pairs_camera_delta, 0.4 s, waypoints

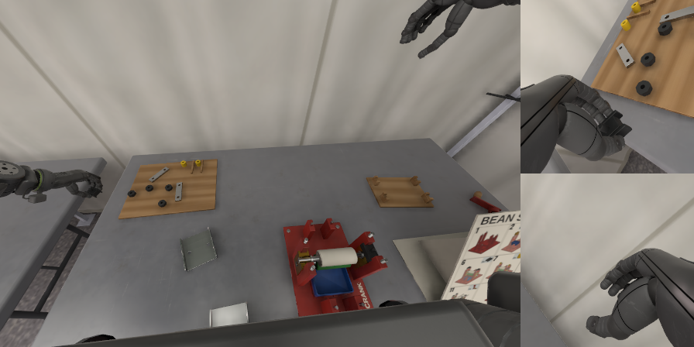R 315 -262 361, -12 41 90, -41 -85 33, 35, tips 12 15 104, 18 63 105, 3 63 105, -11 64 102, -23 65 92. L -573 62 610, 0 64 77, -42 70 -58, 21, tips 13 -24 104, 17 -57 105, 4 -57 104, -11 -56 102, -23 -55 92. Base. Camera 1335, 0 -64 -77

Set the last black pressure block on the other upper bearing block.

R: position x=+0 y=+0 z=+0 rotation rx=+0.1 ry=+0.0 rz=+0.0 grip=-1 thumb thumb_x=+0 thumb_y=+0 thumb_z=+0 index index_x=+0 index_y=+0 index_z=+0 middle middle_x=+0 middle_y=+0 middle_z=+0 ring ring_x=+0 ring_y=+1 ring_z=+0 little little_x=+0 little_y=+0 little_z=+0 | L: position x=+143 y=-27 z=-43 rotation rx=-0.1 ry=+8.2 rz=+9.9 grip=-14 thumb thumb_x=+0 thumb_y=-13 thumb_z=-4 index index_x=+0 index_y=+8 index_z=-2 middle middle_x=+0 middle_y=+4 middle_z=-2 ring ring_x=+0 ring_y=+2 ring_z=-1 little little_x=+0 little_y=+0 little_z=+0 | base forward=+0 left=+0 turn_left=+0.0
